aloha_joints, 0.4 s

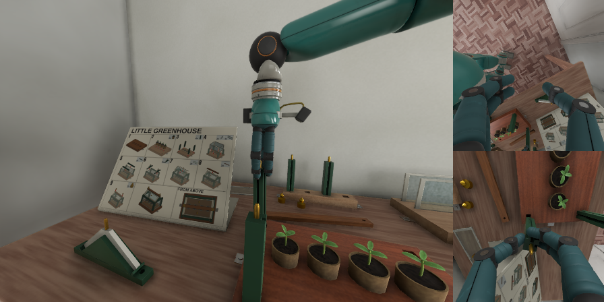R joints 110 69 -98 102 108 -77 -88, 463 -230 159, 0 0 -100, -76 65 0, 8, tips 0 -13 144, 12 5 143, -12 19 147. L joints 115 89 -72 123 -57 100 77, 315 255 312, 0 0 -100, 97 26 0, 45, tips 0 32 146, 12 -31 147, -12 -31 147. Torso joints 481. Base. Head -22 8. Camera 194 -35 246, 92 -37 -14, -37 -93 0
[2.014, 1.559, -1.263, 2.152, -0.987, 1.743, 1.351, 0.36, 0.000, 0.032, 0.146, 0.012, -0.031, 0.147, -0.012, -0.031, 0.147, 1.913, 1.209, -1.702, 1.788, 1.878, -1.336, -1.538, 0.06, 0.000, -0.013, 0.144, 0.012, 0.005, 0.143, -0.012, 0.019, 0.147, 0.481, 0.000, 0.000, 0.000, -0.382, 0.140]

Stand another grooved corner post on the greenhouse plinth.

[2.014, 1.559, -1.263, 2.152, -0.987, 1.743, 1.351, 0.36, 0.000, 0.032, 0.146, 0.012, -0.031, 0.147, -0.012, -0.031, 0.147, 1.881, 1.243, -1.667, 1.779, 1.898, -1.341, -1.748, 0.00, 0.000, -0.001, 0.139, 0.012, 0.005, 0.143, -0.012, -0.004, 0.137, 0.481, 0.000, 0.000, 0.000, -0.382, 0.140]
